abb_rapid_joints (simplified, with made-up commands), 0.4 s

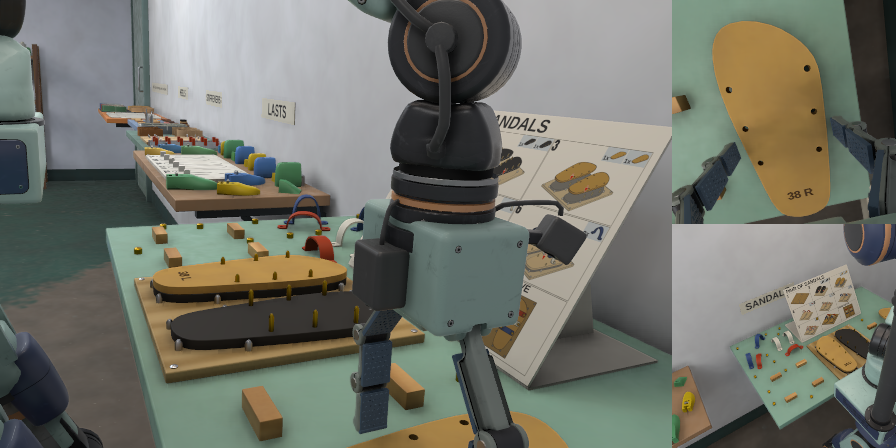R joints 68 57 15 80 -17 45 -48, 331 -503 29, 0 0 -100, -1 -100 0, 120. Torso joints 399. Base. Camera 122 -788 283, 42 88 -23, 91 -42 5
MoveAbsJ [68.4,57.5,14.6,79.7,-17.3,45.1,-47.6], v10, fine, tool0;
g_MoveTo 120.5;
Set_torso [398.7];
Set_base [0.0,0.0,0.0];

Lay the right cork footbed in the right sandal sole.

MoveAbsJ [67.9,57.6,14.2,79.9,-17.7,44.5,-47.0], v10, fine, tool0;
g_MoveTo 102.4;
